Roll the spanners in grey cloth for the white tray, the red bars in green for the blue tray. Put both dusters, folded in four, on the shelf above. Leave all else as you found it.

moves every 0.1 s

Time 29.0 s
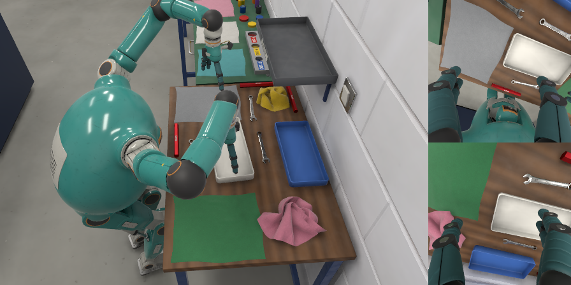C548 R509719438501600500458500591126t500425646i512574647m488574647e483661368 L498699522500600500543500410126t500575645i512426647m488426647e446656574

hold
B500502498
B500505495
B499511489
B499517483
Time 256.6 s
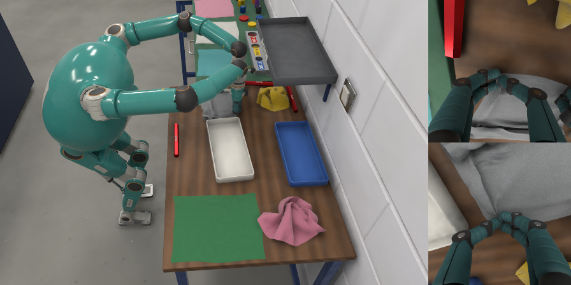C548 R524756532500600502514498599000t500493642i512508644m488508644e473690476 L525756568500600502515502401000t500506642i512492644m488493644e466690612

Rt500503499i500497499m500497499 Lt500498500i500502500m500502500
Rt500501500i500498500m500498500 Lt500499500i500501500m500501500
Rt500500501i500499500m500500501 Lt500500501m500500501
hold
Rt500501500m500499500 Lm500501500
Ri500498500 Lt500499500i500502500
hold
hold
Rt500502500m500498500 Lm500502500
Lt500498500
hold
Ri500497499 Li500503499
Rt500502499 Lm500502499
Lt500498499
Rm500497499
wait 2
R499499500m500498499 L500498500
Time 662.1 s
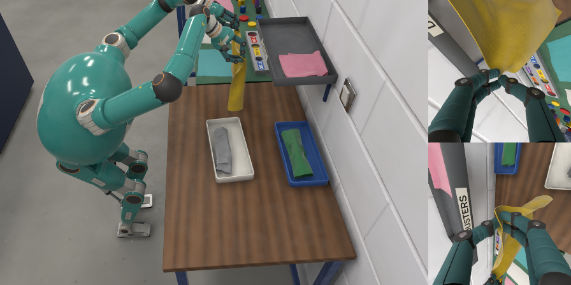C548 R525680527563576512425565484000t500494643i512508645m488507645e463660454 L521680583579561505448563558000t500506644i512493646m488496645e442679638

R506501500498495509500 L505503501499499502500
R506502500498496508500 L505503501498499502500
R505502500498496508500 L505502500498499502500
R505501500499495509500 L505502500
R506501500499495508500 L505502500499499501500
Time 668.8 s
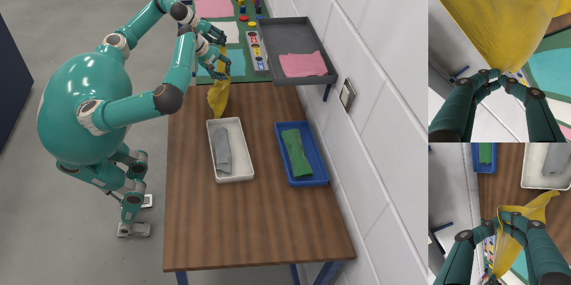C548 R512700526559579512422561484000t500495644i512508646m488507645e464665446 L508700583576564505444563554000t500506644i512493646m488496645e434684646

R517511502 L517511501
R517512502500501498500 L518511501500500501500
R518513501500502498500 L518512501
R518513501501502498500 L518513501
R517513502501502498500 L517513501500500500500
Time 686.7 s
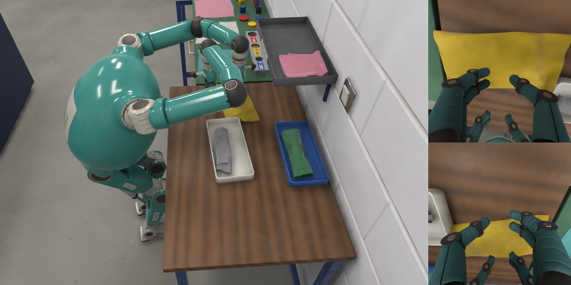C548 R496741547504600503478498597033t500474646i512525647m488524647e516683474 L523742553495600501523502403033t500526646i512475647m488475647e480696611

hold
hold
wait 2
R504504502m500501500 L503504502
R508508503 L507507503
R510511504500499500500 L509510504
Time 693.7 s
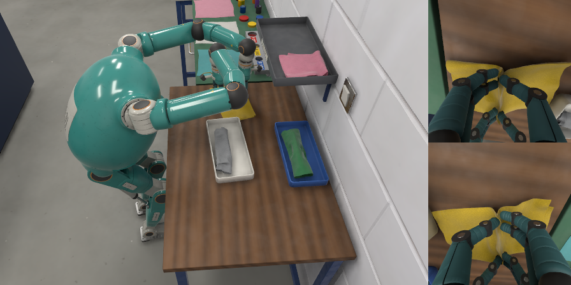C548 R505748553504600503477498597000t500492643i512509646m488508645e517688478 L530748559495600500524502403000t500508643i512491645m488492645e480699611

R490490500 L491490500
R491490500 L491490500
R491489500 L491489500
R491488500 L491488500
R491488500 L491488501
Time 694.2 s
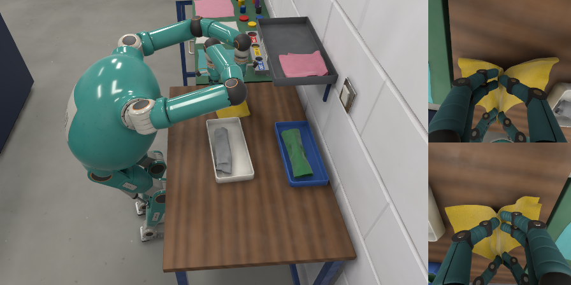C548 R500742553504600503476498597000t500492643i512509646m488508645e516684479 L525742559495600500524502403000t500508643i512491645m488492645e479696614

R491489500 L491488501e496488505
R492489500 L492489500e495485505
R493490500 L493490500e497487502
R496494500 L496495500e499493500
hold
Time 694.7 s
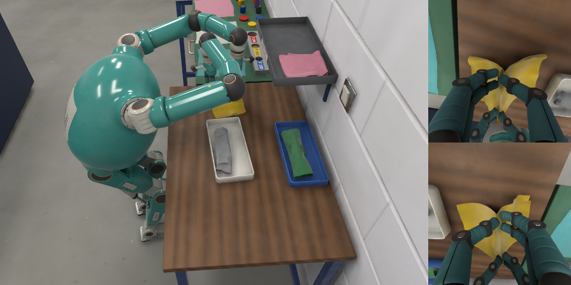C548 R496736553505600503476498597000t500492643i512509646m488508645e515681479 L521737559495600501524502403000t500508643i512491645m488492645e477690616

hold
hold
hold
hold
R499494500 L498494500
R497487500 L497487500
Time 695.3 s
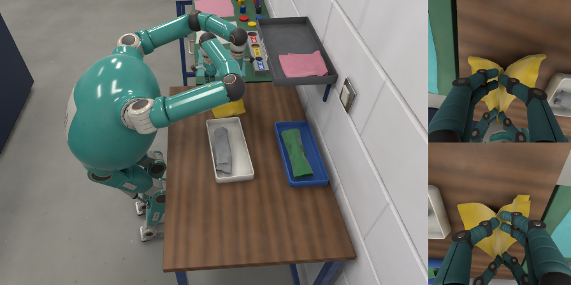C548 R496736553504600503476498597000t500492643i512509646m488508645e515681480 L520736559495600500524502403000t500508643i512491645m488492645e477690616

R496483500 L497482500
R496481499499500499500e498494500 L496481500e496485500
R497481499e495487502 L496480500e494480500
R496481500 L496480500499500500500e494482501
R496479500 L496480500e496487500
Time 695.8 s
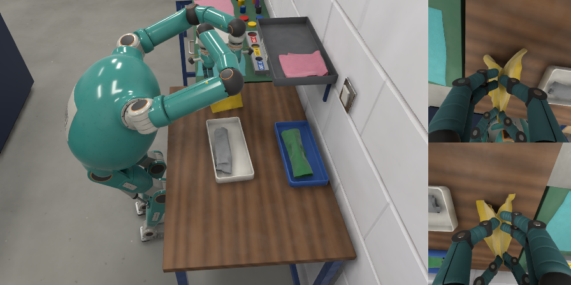C548 R494727552505600502476499597000t500492643i512509646m488508645e513674480 L519726559495600500524501403000t500508643i512491645m488492645e475682615

R496481500 L496481500e495485499
R497480500499500500500 L497480500e493479498
R496481500 L497480500
R497483499499497500500 L497482501499497500500
R499486497499494500500 L497486502499494500500
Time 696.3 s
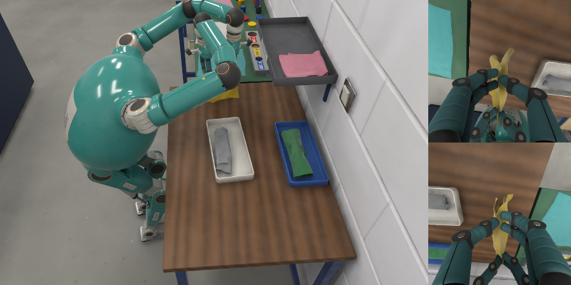C548 R492716552505600501476500597000t500492643i512509646m488508645e510669481 L517716559495600499524500403000t500508643i512491645m488492645e472674615

R501487496499490500500 L498488504499490499500
R503489495499487499500 L498489505499487499500
R504490495499486499500 L498489506498486500500
R504490494498486499500 L498489505498486500500
R504490494498486499500t500505498e496491495 L498490505499485499500
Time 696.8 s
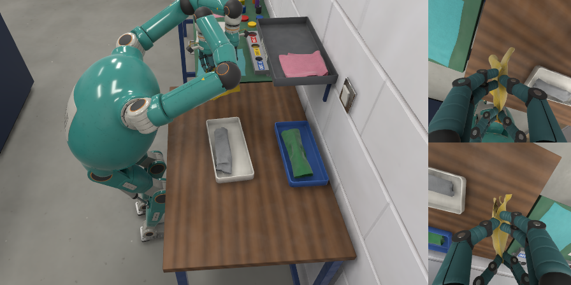C548 R493710550506600501456502590000t500492643i512508645m488507645e510668480 L515710561496600495544498410000t500508643i512491645m488492645e469671618

R504489494498485499500e494487493 L497490505499485499500
R504489494498485499500e496491494 L497490505499486499500
R505490495499486499500e498495495 L497489505499486499500
R505490495499486499500e497493494 L497489505499486499500
R505490495498485499500e495490494 L496490505498485499500
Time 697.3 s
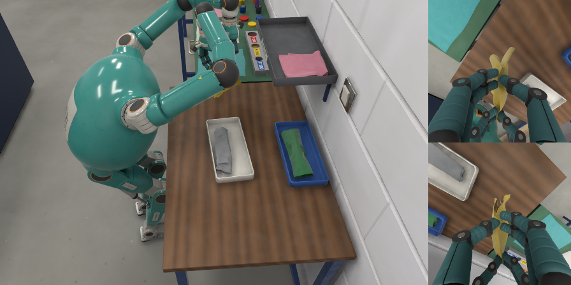C548 R496703546508600500431506572000t500492643i512508645m488507645e508664476 L514703564500600493569494427000t500508643i512491645m488492645e466668621

R506490496497486498500e495491496 L496491504497486497500
R507490496497487496500e496493499 L497491504497487496500
R507491497497487495500e495491498 L498491504497487496500
R507491497497487495500e493488497 L498491503497486495500
R508492497497487495500e494491497 L498491503497486495500
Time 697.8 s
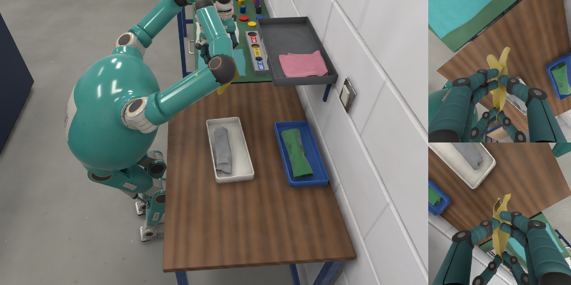C548 R499698544515599497416514552000t500492643i512508645m488507645e505658475 L513698566510599488584485448000t500508643i512491645m488492645e460665626

R508491497497486495500t500505498e496495498 L498491502497487495500
R509491497497486495500 L498491502497487495500
R509491497498487494500 L497491502498487494500
R508491497498487494500 L497492502498487494500
R508491498498487494500 L497492501498487494500
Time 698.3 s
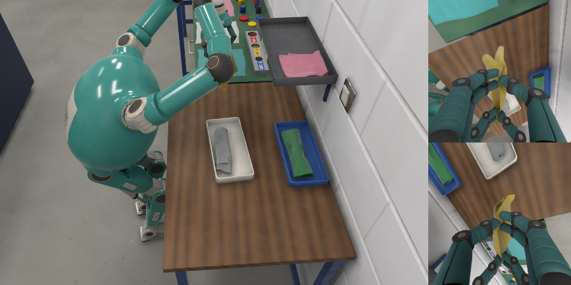C548 R504693542526597498408525528000t500492643i512508645m488507645e504657473 L512693567523596488592474471000t500508643i512491645m488492645e455663630

R508491498498487494500i500495498 L497491501499487494500
R508492498499487494500 L497491501499487494500
R509492498500486494500 L497491500499486494500
R509492499500486494500 L497492499500486495500
R509491499499488494500 L497492499500488494500
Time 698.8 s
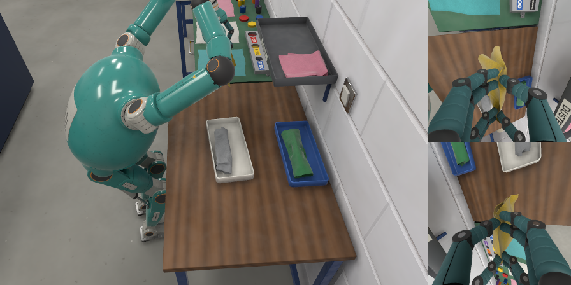C548 R509689542536593504407535506000t500492643i512508645m488507645e504657470 L510689567535593492593464494000t500508643i512491645m488492645e451659630

R508490499499489493500 L499491500500489493500
R509486500500493491500e495493494 L503486500500493491500
R510483500501498489500 L508483500500498489500
R510481500501500487500 L510480500501500487500
R510480501501500486500 L510480501501500486500
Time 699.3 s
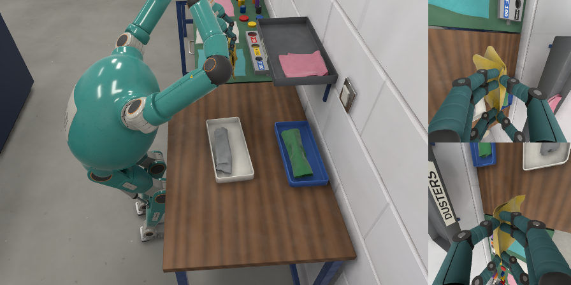C548 R514682541550586508414550495000t500492643i512508645m488507645e502654468 L512682567551586498586449505000t500508643i512491645m488492645e448656630

R511480501501500486500 L511480500501500486500
R511480501501500486500 L511479500501500486500
R511480500501500486500 L511479500501501486500
R511479500501500486500 L511480500501501486500
R511479500501500486500 L511480500501500486500
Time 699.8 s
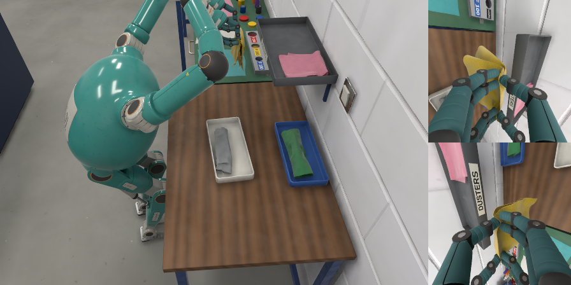C548 R520670542571570510430571496000t500493643i512507645m488507645e499650467 L519670567571570499570429504000t500508643i512491645m488492645e445654631

R511481501501500486500 L511481500501500486500
R510483501501500488500e495494496 L510483501500500488500e504506502
R508486501501500490500 L508486501500500490500e505506502
R504492500 L505493500
R501498500 L501498500500500498500
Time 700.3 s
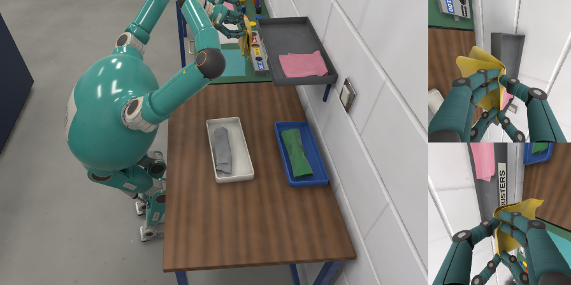C548 R526661542584553510447585497000t500493643i512507645m488507645e496647466 L524661567585553500553415503000t500508643i512491645m488492645e446656632

L500500500
hold
hold
hold
hold
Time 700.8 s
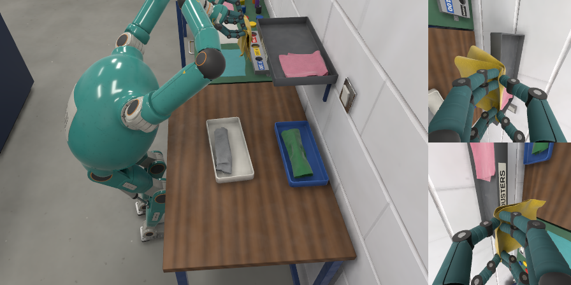C548 R526661542584553510447585497000t500493643i512507645m488507645e496647466 L524660567585553500553415503000t500508643i512491645m488492645e446656632

hold
hold
hold
hold
hold
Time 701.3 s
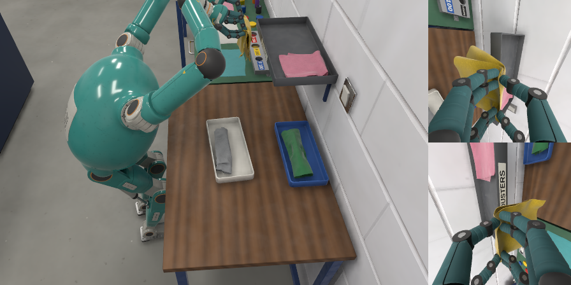C548 R526661542584553510447585497000t500493643i512507645m488507645e496647466 L524661567585553500553415503000t500508643i512491645m488492645e446656632

hold
hold
hold
hold
hold
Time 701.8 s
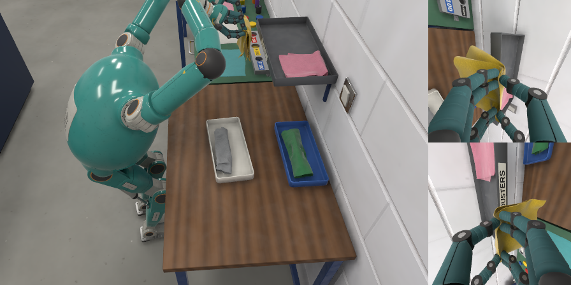C548 R526661542584553510447585497000t500493643i512507645m488507645e496647466 L524661567585553500553415503000t500508643i512491645m488492645e446656632

R506498500 L506499501
R512497501 L512497501
R516496501 L516496501500500501500
R517495501500500501500 L517495501
R517495501 L517495501500500501500
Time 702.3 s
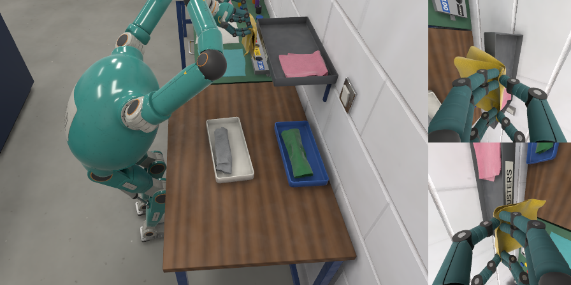C548 R531659542584554510446584497000t500493643i512507645m488507645e497648466 L529659568584554500554416503000t500508643i512491645m488492645e449656629

R517495502 L516495501
R517495502 L517495501
R517496502500500501500 L517495501500500500500
R516496501 L517496501500500501500
R516495501 L517496501
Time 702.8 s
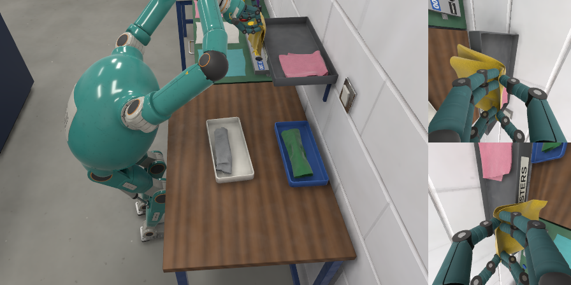C548 R541657543583556510445583497000t500493643i512507645m488507645e499650467 L540656569583555500555417503000t500508643i512491645m488492645e453656625

R517496502500499500500 L517497501
R518498502500500501500 L517499501500500501500
R518501501500500502500 L517501501
R517503501 L517502501500500502500
R516504501500500502500 L517504501500500502500
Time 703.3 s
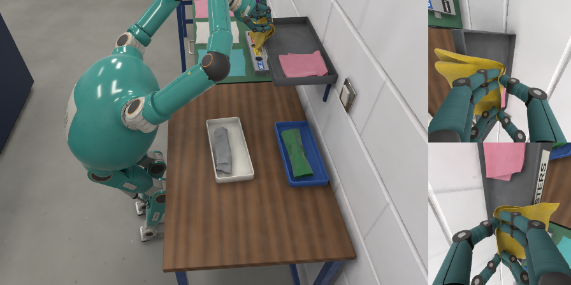C548 R551656544581557510443582496000t500493643i512507645m488507645e500652469 L549656569582557500557418503000t500508643i512491645m488492645e458657620

R516505502500500502500e502502503 L517506501500500502500
R517506502500500502500 L517506502500500502500
R517506502500500502500 L517506501500500502500
R517506501500500502500 L517506501500500502500
R516506501500500502500 L516506501500500502500
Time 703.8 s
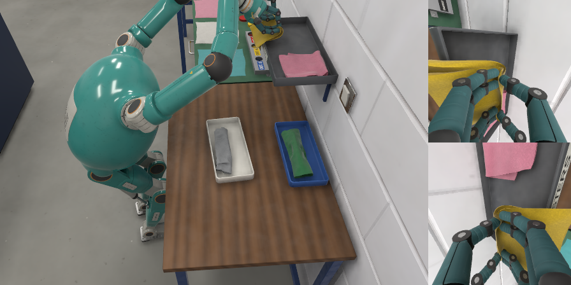C548 R560660544579561510439579496000t500493643i512507645m488507645e502654471 L558660570579561500561421503000t500508643i512491645m488492645e463659615

R516506501500500502500 L516505501499500502500
R516506502500500502500 L516506501499500502500
R516506502500500502500 L517506502500500502500
R516506501500500502500 L517507501500500502500
R516507501500500502500 L516507501
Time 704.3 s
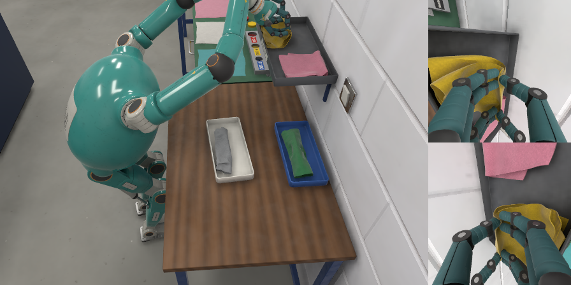C548 R568663545576564510436577496000t500493643i512507645m488507645e504657475 L567663571577564499564423504000t500508643i512491645m488492645e468661609

R516507501 L515507501500500501500
R516507502500499501500 L515508501
R516508501500500501500 L516508501500499501500
R516508501500500501500 L516508501500499501500
R515507501500500501500 L516508500500500501500
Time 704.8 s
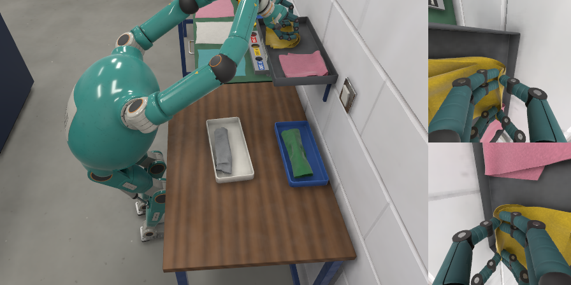C548 R576667546574566510434575496000t500493643i512507645m488507645e506660478 L575667571575566499566425504000t500508643i512491645m488492645e472663602

R514507501500500501500 L514508501500500501500
R513507501500500501500 L513507501500500501500
R511507501500500501500 L512506501500500501500
R509506501500500501500 L510506500500500501500
R506503500 L505503500500500501500
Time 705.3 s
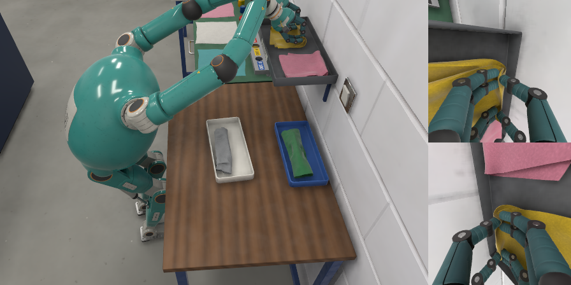C548 R583671546573568510432573496000t500493643i512507645m488507645e507663482 L582671572574567499567426504000t500508643i512491645m488492645e476665593

R502501500
L500499500
L500500500
hold
R501500500t500502499i500498499m500498499 L501500500t500498499i500503499m500502499
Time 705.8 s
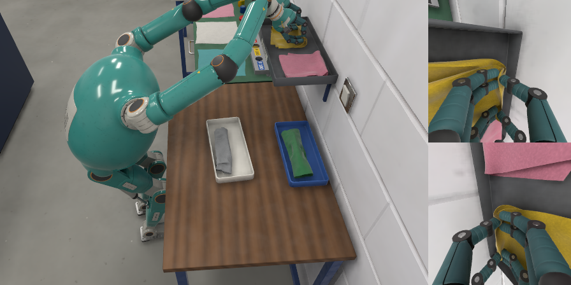C548 R584672546573568510432573496000t500493643i512507645m488507645e507663482 L582671571573568499568427504000t500508643i512491645m488492645e476665592

R501499500t500496501i500504501m500504501 L502499500t500504501i500497500m500496500
R502498501t500491502i500508501m500508501 L502498500t500509502i500494501m500492501
R502498501 L502498500t500509502i500493501
R502498500t500492502i500507501m500508501 Lt500508501i500493501m500492501
R501498500t500495501i500505501 L501498500i500495501
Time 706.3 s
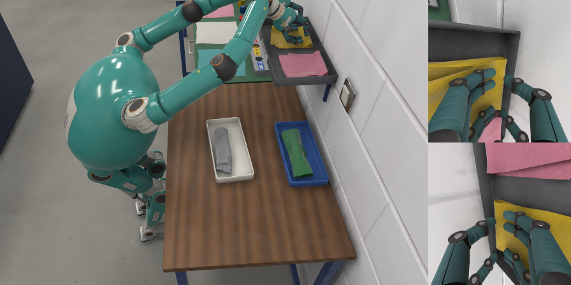C548 R585671546572568510432573496013t500484645i512515646m488515646e506663483 L583671571573568499568427504015t500517645i512485646m488485646e476665589

R501498500t500496500m500504500 Lt500503500
Rm500502500 L501499500
hold
hold
hold
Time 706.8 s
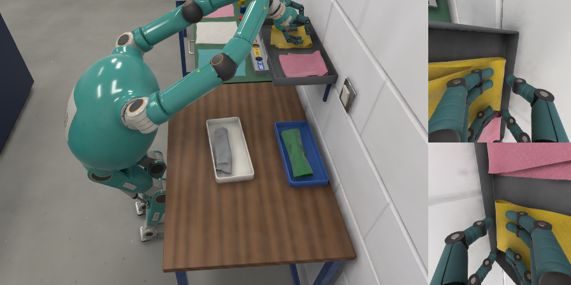C548 R585670546573568510432573496020t500480645i512518647m488518646e506663484 L584670572573568499568427504021t500520645i512482647m488482646e476665587

R504499500500500497500 L503499500500500497500
R507498500500500494500 L507498500501500494500
R508499500501500492500e502500492 L508498501501500492500
R508499501501500492500e501499492 L508498501500500492500
R507497501501500492500 L507497501500500492500
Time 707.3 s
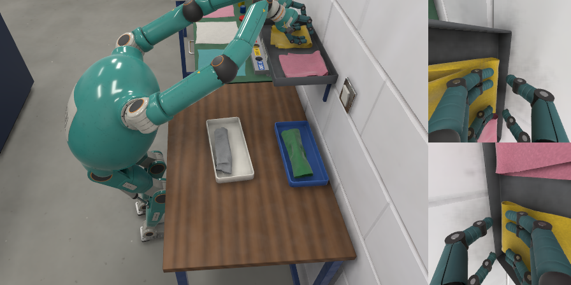C548 R589670546579560510440580497020t500480645i512518647m488518646e507663481 L587669572580560500560420504021t500520645i512482647m488482646e476667593

R506495501501500492500 L507495501500500492500
R505495500500500492500 L506496501500500492500
R504494501500499493500 L505494500501500492500
R503492501501499493500 L503492500501500493500
R501491500501500494500 L501490500500500494500
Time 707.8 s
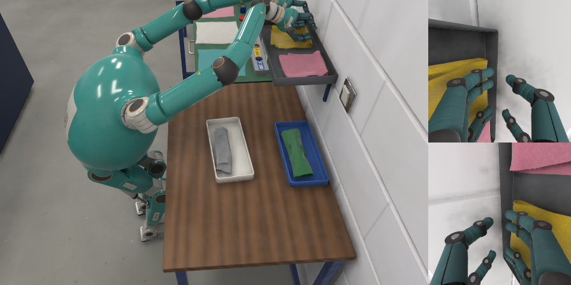C548 R591666547586549511451587497020t500480645i512518647m488518646e507663478 L590666572587549500549413503021t500520645i512482647m488482646e476668598

R498488499500500495500 L497487500500500495500
R495484500500500496500 L494484499500500497500
R492482499500500497500 L491482500500500497500
R489483499500500498500 L489484499500500497500
R485486498500500498500 L485487499
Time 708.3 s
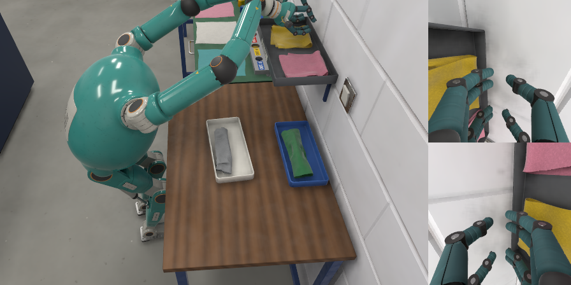C548 R589658546590542511458591497020t500480645i512518647m488518646e506660477 L587658572591542500542409503021t500520645i512482647m488482646e473665602

R480490498500499499500 L479489498500499499500
R473494496 L471493496500498500500e484488520
R467499495500498500500 L465498496e482488523
R463501495500498501500 L462501496500498501500
R463501495500498501500e494492482 L461502495500497501500
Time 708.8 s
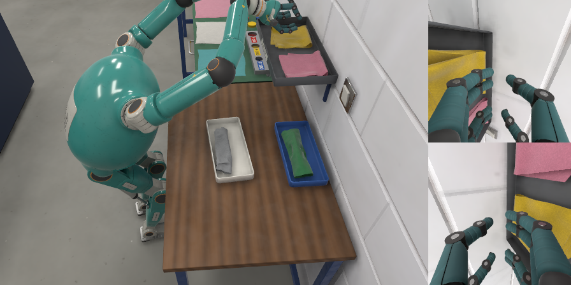C548 R573655544590541514459591496020t500480645i512518647m488518646e504657468 L571655570591541503541409504021t500520645i512482647m488481646e465659613

R463501495500498501500e493491483 L460500495
R463502494500498501500 L460501495500498501500
R463501495500497502500 L461501495500497501500
R463501495499497502500 L461501495
R463501495499498501500 L461501495500498502500
